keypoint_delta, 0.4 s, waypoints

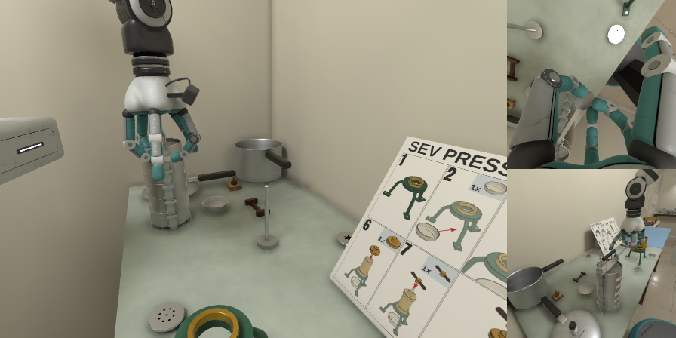R -172 144 470, 0 100 -6, -100 0 4, 18, tips 0 -23 133, 100 -33 138, 5 7 133, -11 16 132, -100 -33 138. Base. Camera 373, -1 33 95, 100 2 0

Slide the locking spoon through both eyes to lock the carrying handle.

R481500548484501502513501500t500503498i500500500m499498499r501498498l500500500
